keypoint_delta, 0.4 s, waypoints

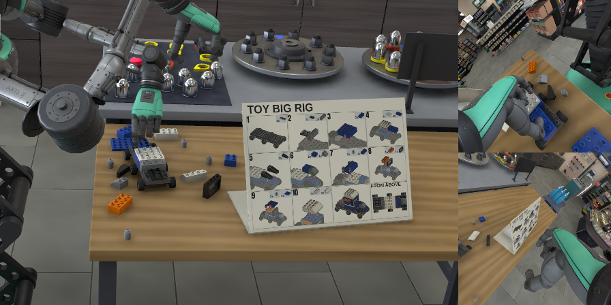R -19 552 1466, 0 100 0, 91 0 40, 36, tips 15 12 112, 15 82 114, 6 43 74, -10 40 66, -21 39 59. L -160 895 1765, -4 100 -6, 3 6 100, 38, tips 14 -11 114, 15 -84 115, 6 -43 74, -10 -40 66, -22 -39 60. Base. Camera 969, 4 46 89, 100 -8 0

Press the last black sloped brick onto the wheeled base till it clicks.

R500500500496500498505500502t500500500i500501500m500500500r500500500l500500500 L499488495494501503518501496t501502501i500500500m500500499r500500500l500500500 B500500500
